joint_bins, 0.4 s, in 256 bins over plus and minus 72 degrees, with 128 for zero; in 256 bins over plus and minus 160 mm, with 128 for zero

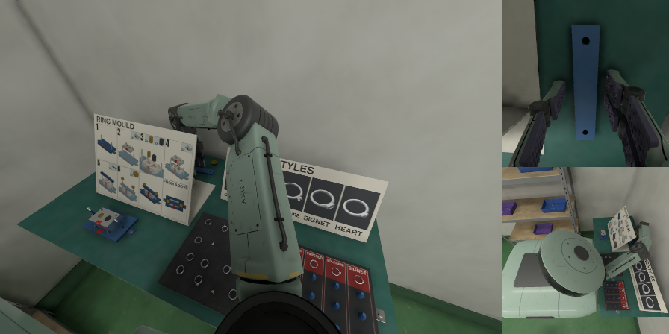R joints -21 118 -132 64 -45 71 -29, 690 447 820, 0 0 -100, 100 9 0, 46. Torso joints 599. Base. Head 20 42. Camera 235 29 1335, 70 25 -67, 34 -94 0

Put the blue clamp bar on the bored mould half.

128 128 128 128 128 128 128 12 128 128 128 128 128 128
